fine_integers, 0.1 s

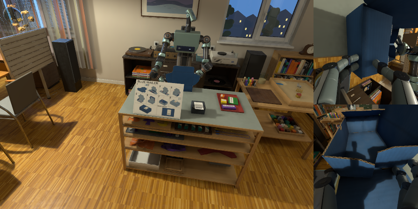R 597 -117 821, 1 87 -50, 100 0 3, 126, tips 0 -71 146, 12 95 133, -12 72 146. L 549 119 884, 20 -66 -73, 6 -73 68, 31, tips 0 24 146, 12 -24 147, -12 -24 147. Base. Camera 2477 37 1754, -83 -13 -54, -18 98 3
59692,-11684,82146,-15729,-15994,-9406,12610,0,-7086,14626,1152,9533,13287,-1151,7153,14646,54902,11865,88386,23885,1604,2131,3122,0,2428,14562,1151,-2416,14664,-1151,-2391,14658,0,0,0

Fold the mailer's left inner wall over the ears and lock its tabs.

59753,-11562,81702,-15864,-15775,-9185,12219,0,-6038,14848,1152,9494,13356,-1152,6155,14946,54971,11559,87303,25202,1700,2118,3274,0,2613,14545,1152,-2424,14659,-1152,-2373,14656,2,-3,-4
